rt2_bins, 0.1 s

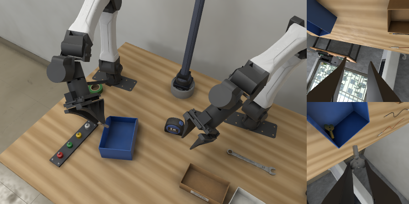R 365 -165 156, 53 54 -66, -18 83 53, 25. L 324 121 156, 59 -51 -63, 56 82 -15, 40. Camera 734 183 841, -58 -25 -78, -39 92 0

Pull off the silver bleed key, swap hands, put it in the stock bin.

0 127 137 130 137 136 124 206 128 111 129 129 122 116 119
